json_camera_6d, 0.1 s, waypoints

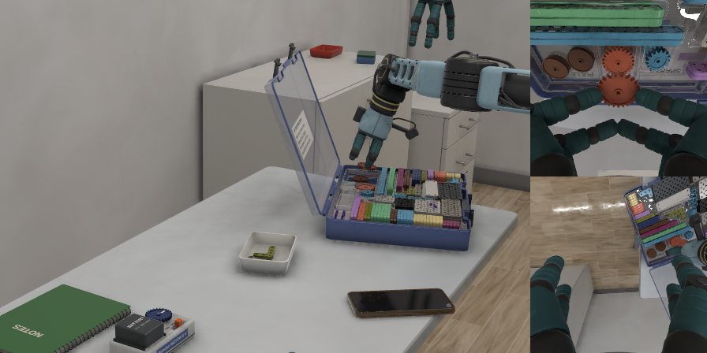R 374 -312 1980, -2 95 32, -54 26 -80, 112, tips 19 -66 131, 19 66 131, -19 66 131, -19 -66 131. L 201 -24 1915, -34 87 36, -18 31 -93, 28, tips 19 22 109, 19 -22 109, -19 -8 108, -19 6 109. Camera 1413, 2 -95 -32
{"right": {"position": [0.374, -0.312, 1.980], "rotation": [0.840, 0.188, -0.510, -0.543, 0.259, -0.799], "gripper": 0.112, "thumb": [0.019, -0.066, 0.131], "index": [0.019, 0.066, 0.131], "middle": [-0.019, 0.066, 0.131], "ring": [-0.019, -0.066, 0.131]}, "left": {"position": [0.201, -0.024, 1.915], "rotation": [0.923, 0.381, -0.055, -0.183, 0.309, -0.933], "gripper": 0.028, "thumb": [0.019, 0.022, 0.109], "index": [0.019, -0.022, 0.109], "middle": [-0.019, -0.008, 0.108], "ring": [-0.019, 0.006, 0.109]}}

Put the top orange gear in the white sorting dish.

{"right": {"position": [0.374, -0.312, 1.979], "rotation": [0.845, 0.182, -0.503, -0.535, 0.256, -0.805], "gripper": 0.112, "thumb": [0.019, -0.066, 0.131], "index": [0.019, 0.066, 0.131], "middle": [-0.019, 0.066, 0.131], "ring": [-0.019, -0.066, 0.131]}, "left": {"position": [0.212, -0.061, 1.871], "rotation": [0.920, 0.389, -0.054, -0.183, 0.302, -0.936], "gripper": 0.013, "thumb": [0.019, 0.019, 0.107], "index": [0.019, -0.019, 0.108], "middle": [-0.019, -0.006, 0.107], "ring": [-0.019, 0.004, 0.107]}}
